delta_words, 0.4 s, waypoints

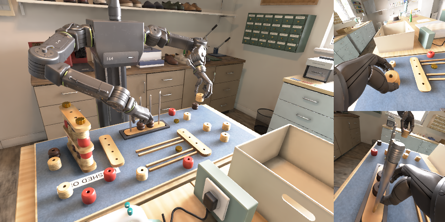R -97 445 774, -12 91 39, 96 1 28, 46, tips 13 9 105, 20 68 106, 5 68 105, -8 35 48, -19 35 44. L 184 348 883, -27 88 -39, -81 1 58, 30, tips 13 -15 104, 21 -57 105, 5 -58 105, -8 -36 47, -18 -35 43. Base. Camera 526, 2 45 89, 100 -5 0

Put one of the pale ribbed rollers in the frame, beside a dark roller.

R left 71 up 76 near 86 tipaway 1 cw 9 open 11t499495500i500506500m500507500r500500504l501498505 L left 143 up 64 near 27 tipaway 1 cw 27 tipright 1 close 14t502468489i498514496m499516493r500500500l500500500 B500500500
